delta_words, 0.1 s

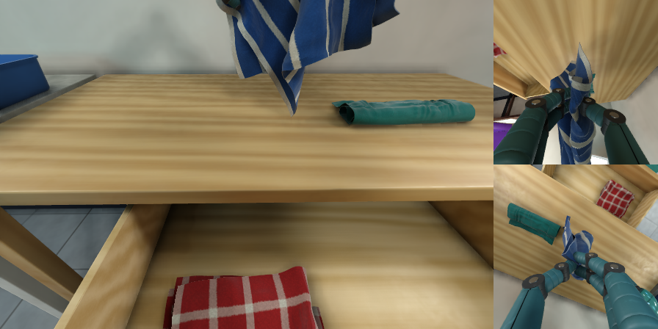R 130 -167 369, 0 100 -1, -85 -1 -53, 0, tips 0 -6 145, 12 4 146, -12 4 146. L -13 -23 416, 64 76 -5, 22 -13 97, 0, tips 0 5 147, 12 -6 147, -12 -7 148. Base. Head 0 38. Camera 972, 0 61 79, 100 0 0

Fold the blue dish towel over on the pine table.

R right 2 down 12 away 9 tipaway 1 ccw 9t500516492i500488494m500489495 L left 17 up 6 away 2 tipnear 1 ccw 2 tipleft 6t500479488i500515492m500518491 B500500500
